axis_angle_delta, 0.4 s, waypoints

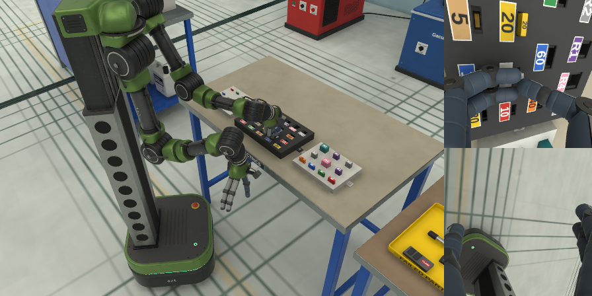R 379 -446 78, -14 -44 -89, -57 -70 43, 126, tips 0 -75 146, 12 74 147, -12 74 147. L 585 -63 46, 24 22 -95, 80 51 32, 0, tips 0 8 129, 12 -6 130, -12 -6 130. Base. Camera 344 -1299 1080, 0 75 -66, 100 -6 -7

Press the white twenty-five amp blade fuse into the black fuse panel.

right position: 0.0 0.0 -0.1; index: 0.0 0.0 0.0; middle: 0.0 0.0 0.0
left position: -0.1 -0.1 0.6; rotation: 0.55 0.80 -0.23 0.2; thumb: 0.0 -0.2 -0.1; index: 0.0 0.0 0.0; middle: 0.0 0.1 -0.1
base: 0.0 0.0 0.0
